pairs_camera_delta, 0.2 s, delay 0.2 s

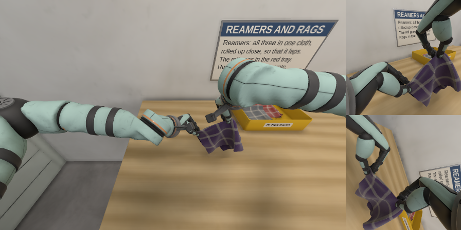R 176 13 414, 39 71 58, -13 -59 80, 0, tips 13 30 104, 18 41 105, 4 44 104. L 87 60 452, 67 58 47, -11 69 -71, 0, tips 13 -30 105, 19 -41 105, 3 -43 102. Base. Head 0 30. Camera 492, 0 -77 -64

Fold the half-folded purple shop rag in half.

R: position x=-2 y=-10 z=-4 rotation rx=+0.3 ry=+6.5 rz=-8.0 thumb thumb_x=+4 thumb_y=+28 thumb_z=-13 index index_x=-3 index_y=-20 index_z=-11 middle middle_x=+0 middle_y=-7 middle_z=-3 | L: position x=+11 y=+5 z=+8 rotation rx=+0.1 ry=+7.6 rz=-9.2 thumb thumb_x=+4 thumb_y=-30 thumb_z=-15 index index_x=-4 index_y=+21 index_z=-11 middle middle_x=+0 middle_y=+3 middle_z=-2 | base forward=+0 left=+0 turn_left=+0.0 | head pan=+0.0 tilt=-0.1
